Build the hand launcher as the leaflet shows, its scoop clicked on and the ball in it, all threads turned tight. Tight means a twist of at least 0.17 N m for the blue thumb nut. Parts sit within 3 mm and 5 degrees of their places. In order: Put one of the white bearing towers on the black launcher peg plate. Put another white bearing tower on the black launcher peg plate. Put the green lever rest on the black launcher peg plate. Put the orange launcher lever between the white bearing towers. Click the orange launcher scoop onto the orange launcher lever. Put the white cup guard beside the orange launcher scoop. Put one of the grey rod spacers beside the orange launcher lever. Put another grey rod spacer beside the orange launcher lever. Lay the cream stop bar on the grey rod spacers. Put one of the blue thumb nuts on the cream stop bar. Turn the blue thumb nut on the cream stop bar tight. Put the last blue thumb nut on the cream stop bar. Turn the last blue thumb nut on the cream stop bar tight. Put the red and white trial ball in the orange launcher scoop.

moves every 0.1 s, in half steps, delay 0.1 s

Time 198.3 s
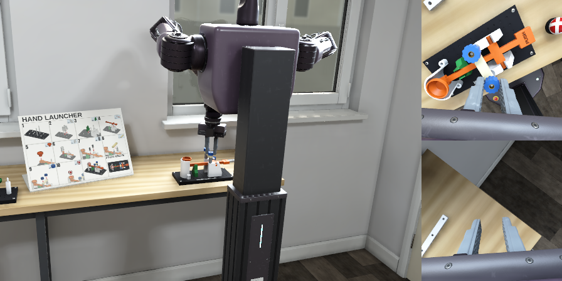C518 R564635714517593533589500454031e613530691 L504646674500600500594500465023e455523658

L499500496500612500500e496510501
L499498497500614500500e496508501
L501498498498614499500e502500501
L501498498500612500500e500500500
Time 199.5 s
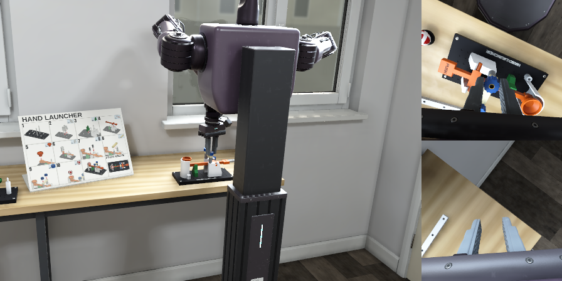C518 R564635714517593533589500454031e613529691 L504646673500600500422500437023e457521659

L499500497500528500500
L499500497500550500500
L499498497500536500500
L499498497500514500500
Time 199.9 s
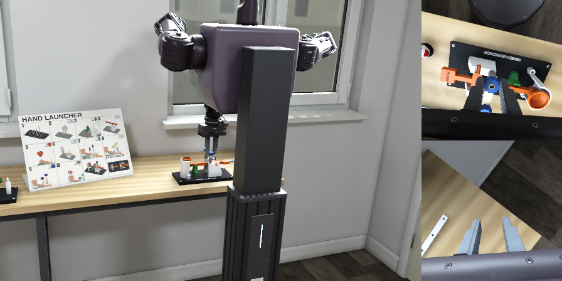C518 R564635714517593533589500454031e613529691 L504646673500600500410500456023e459519659

hold
hold
L499498497500500500510
L499498497500500500509
hold
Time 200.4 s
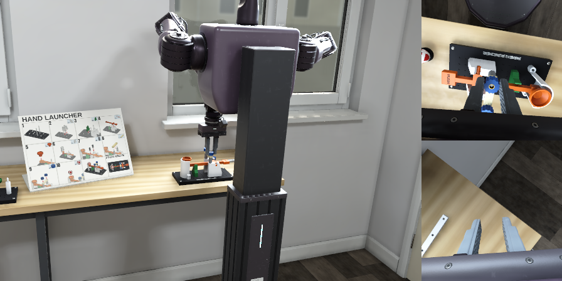C518 R564635714517593533589500454031e613529691 L504646673500600500409500459023e459518659

hold
R503498497 L499496497500500500512
R523494495500506500500 L501476498501498498500
R548488496500514500500 L504454501503490499500
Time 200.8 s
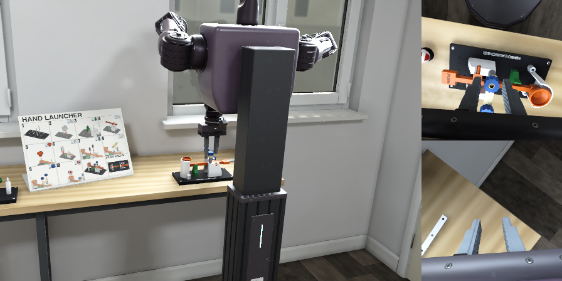C518 R565635714518593533588500453031e613529691 L504646673500600500409500459032e459518659

R578484496499524502500 L519442511504470495500
R602482494499532502500 L533442520504450489500
R609480492500534500500 L542452526503440484500
R608480494498532499500 L546466527502434482500
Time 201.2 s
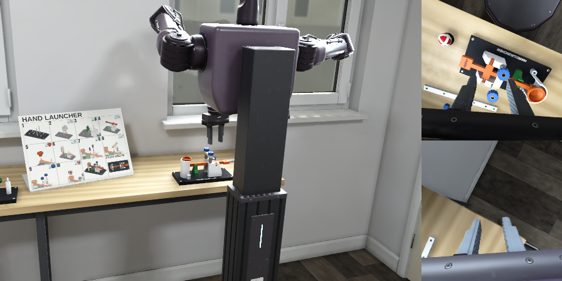C518 R580632714522593529579500439031e627530681 L508635676504600503420505440045e455513656

R606480495498532499500 L545492522501432479500
R606478493501534498500 L548516519501432479500
R604478494503534497500 L550538516497432478500
R596482494501530496500 L552554514495432477500
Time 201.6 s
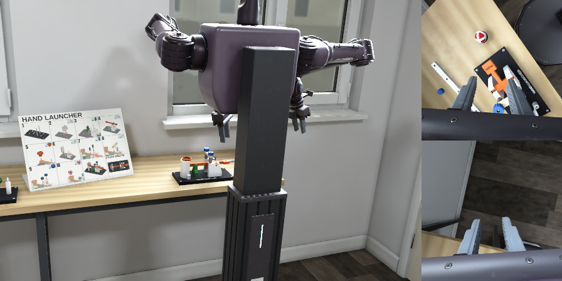C518 R608627713529593521559500419031e642533663 L520634683518598510469515406045e450520657

R572486494501522496500 L553568512494432476500
R544490496501514498500 L552576510492434476500
R520494497501506498500 L550578509492438474500
L546574508492444476500
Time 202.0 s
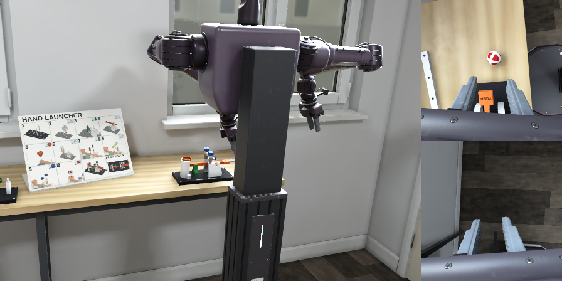C518 R622625713533593517546500411031e647536652 L532649686528595516522510403045e451540658

L535556504492456480500
L523534502496472488500
L511516500498488493500
hold
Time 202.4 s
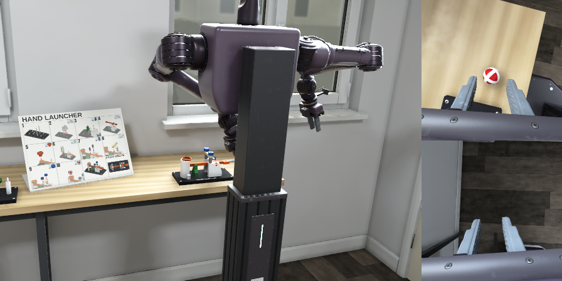C518 R622625713534593517546500411031e648536652 L539661687535592520550500413045e454555656

hold
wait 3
R499496497
hold
hold
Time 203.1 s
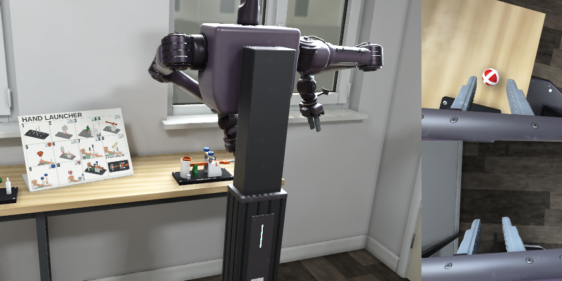C518 R622625713534593517546500411031e648536652 L539661687535591520550500413045e453556655

hold
L500514500500498500500
L502528501
L508532503
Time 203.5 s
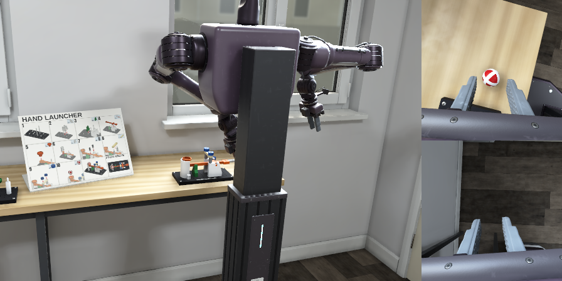C518 R622625713534593517546500411031e648536652 L539662688535591520551500414045e454557655

L511532506
L511528504
L508522503
L504510501502500501500
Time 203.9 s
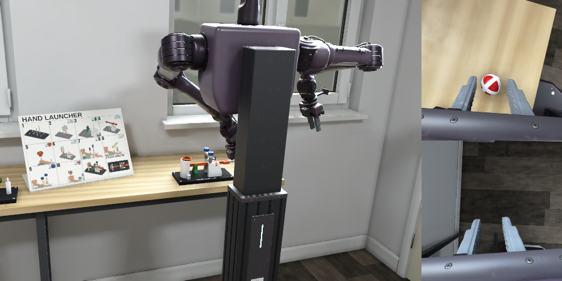C518 R622625713534593517546500411031e648536652 L542670689535591520551500414045e459562654

hold
hold
L496498499500500500460
L498498499500500500460
L499498497500500500460
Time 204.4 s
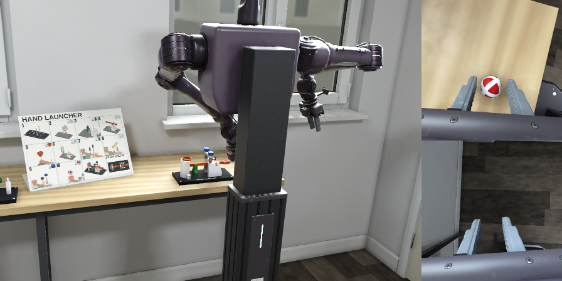C518 R622625713534593517546500411031e648536652 L542671689535591521551500414045e460563654

hold
L499498497500500500461
hold
hold
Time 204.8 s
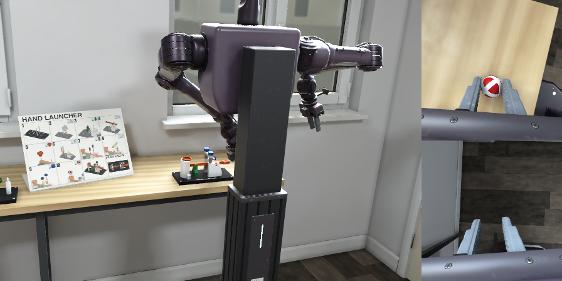C518 R622625713534593517546500411031e648536652 L542671689535591520551500414031e460563654

hold
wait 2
L494480494
L488456492
L482432491
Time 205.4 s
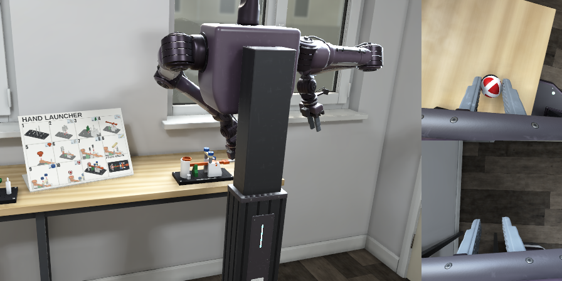C518 R622625713534593517546500411031e648536652 L542669689535591520551500414031e459562654

L482414490
L482404490500498500500
L480404491500494500500
L460418488497486501500
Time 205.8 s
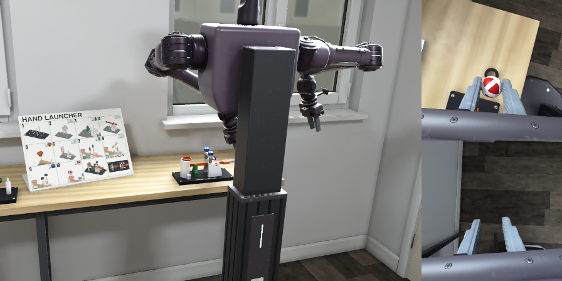C518 R622625713534593517546500411031e648536652 L538649687535591522552500415031e450551656

L436434484497476503500
L416452479497466503500e440462479
L404468477497462503500e436470471
L400480477499460504500e435488462
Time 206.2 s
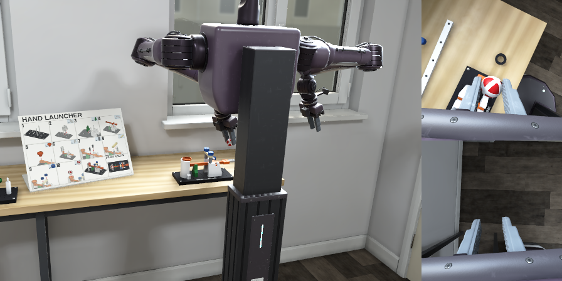C518 R622625713534593517546500411031e648536652 L525636684529592525566500425031e437541652

L400488477499458502500e435492456
L401494475499458502500
L399500475502458501500
L401510475503458499500
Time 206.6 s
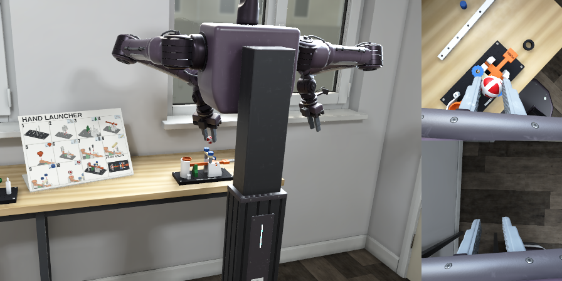C518 R622625713534593517546500411031e648536652 L503633679519593532586500449031e422539642

L405520475503458499500
L423538477504466499500
L447550481504476499500
L471546487502486501500
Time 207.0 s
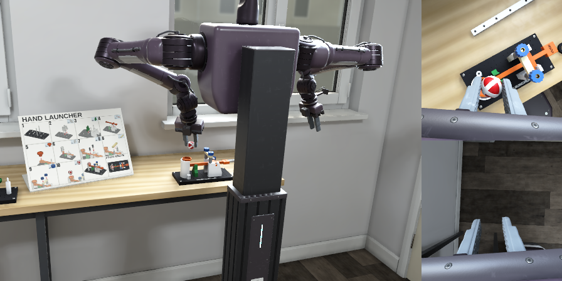C518 R622625712534593517546500411031e648536652 L482640673508592539598500479031e410541628

L489534494e500512500
L499518497
hold
hold
